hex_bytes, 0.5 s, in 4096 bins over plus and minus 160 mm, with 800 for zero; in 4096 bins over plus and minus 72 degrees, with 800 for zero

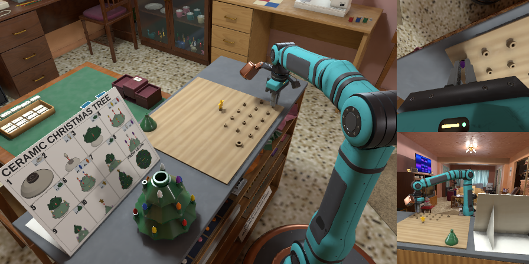R 317 777 1040, 0 100 0, -66 0 -75, 11. Camera 812, 0 67 74, 100 1 0

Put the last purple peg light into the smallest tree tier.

7FE96D57C7FE8027D4EE4
